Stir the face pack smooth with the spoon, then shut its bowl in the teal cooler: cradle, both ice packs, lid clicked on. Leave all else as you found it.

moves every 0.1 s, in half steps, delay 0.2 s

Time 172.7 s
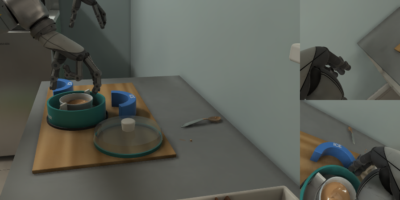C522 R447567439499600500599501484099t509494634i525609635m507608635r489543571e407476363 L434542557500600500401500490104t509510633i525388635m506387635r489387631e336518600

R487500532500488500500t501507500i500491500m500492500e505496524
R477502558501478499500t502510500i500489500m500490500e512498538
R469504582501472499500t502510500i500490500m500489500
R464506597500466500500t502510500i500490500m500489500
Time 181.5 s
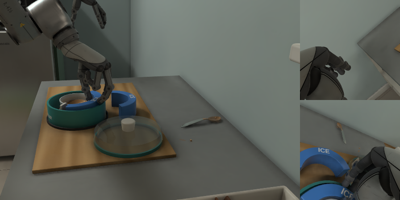C522 R462572435500600500596500471018t516532635i526566636m506567636r489546560e411481365 L434542557500600500401500490104t509510633i525388635m506387635r489387631e336518600

Rt499493500i500508500m500508500r500499506
Rt499495500r500499506
Rr500499505
Rr500499504
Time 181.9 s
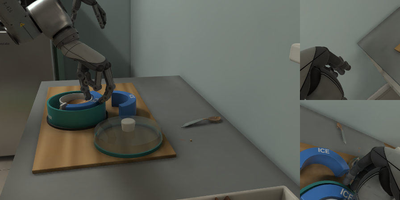C522 R462572435500600500596500471031t515527634i526574636m506574636r489545566e411481365 L434542557500600500401500490104t509510633i525388635m506387635r489387631e336518600

Rr500499503
hold
hold
R499494499500498500500
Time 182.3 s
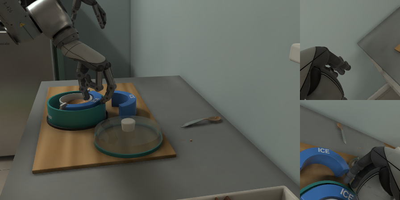C522 R462572435500600500596500471034t514525634i526575636m506576636r489544571e411481365 L434542557500600500401500490104t509510633i525388635m506387635r489387631e336518600

R501488499500496500500
R507484504500492500500e496494502
R518482510503486500500e497496503
R526486518500478500500e504506501
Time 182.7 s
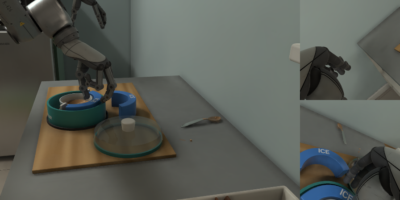C522 R462570435500600500596500473034t514525634i526575636m506576636r489543571e411480365 L434542557500600500401500490104t509510633i525388635m506387635r489387631e336518600

R535492524500472500500e513516501
R542498528500468500500e517522502
R545500527501466499500e517522502
R542500528503466500500
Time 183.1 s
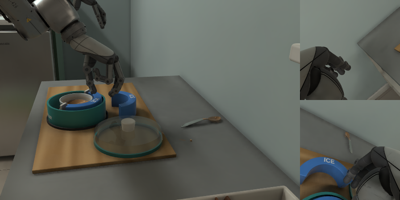C522 R469568440499600500599501489034t514525634i526575636m506576636r489543571e412482365 L434542557500600500401500490104t509510633i525388635m506387635r489387631e336518600

R542500528503466500500
R542500528501466499500
R538500526501468499500
R531500520501474499500
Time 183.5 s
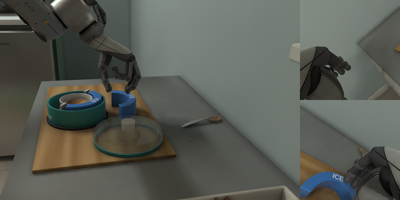C522 R478569446499600500599501514034t514525634i526575636m506576636r489543571e416486367 L434542557500600500401500490104t509510633i525388635m506387635r489387631e336518600

R520500513501484499500
R510498507501492499500
hold
R499498499
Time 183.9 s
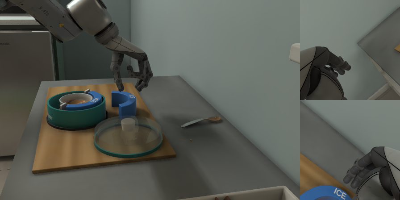C522 R484569450499600500595501530034t514525634i526576636m506576636r489543571e418489368 L434542557500600500401500490104t509510633i525388635m506387635r489387631e336518600

hold
hold
R499506499500498500500t500498500i500502500m500502500
R499514499t500497500i500503500m500503500
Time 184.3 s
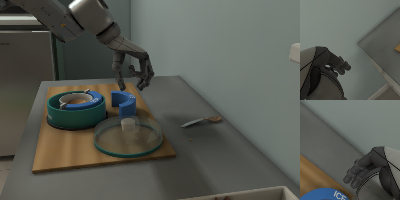C522 R484569450500600500595500531034t514525634i526575636m506576636r489543571e418489368 L434542557500600500401500490104t509510633i525388635m506387635r489387631e336518600

R499526499501498499500e510514504
R497534500e512518505
R496528499
R497518497
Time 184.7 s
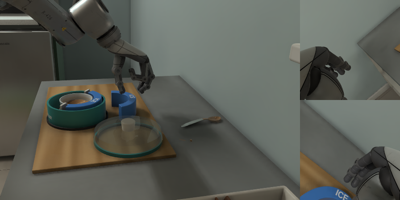C522 R484573451500600500595500532039t514523634i526578636m506578636r489543571e419491368 L434542557500600500401500490104t509510633i525388635m506387635r489387631e336518600

R500506497
hold
hold
hold
